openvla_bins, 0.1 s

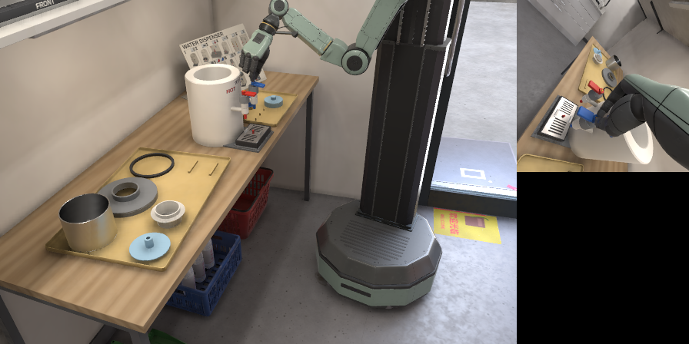R -19 -361 1697, -19 77 61, -53 45 -72, 0, tips 20 45 148, 22 64 149, 8 52 89, -13 48 79. Base. Camera 1683, -4 -83 -55

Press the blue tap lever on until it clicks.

128 129 128 128 128 128 0 129 134 126 129 122 126 129 128 125 128 127 125 128 128 128
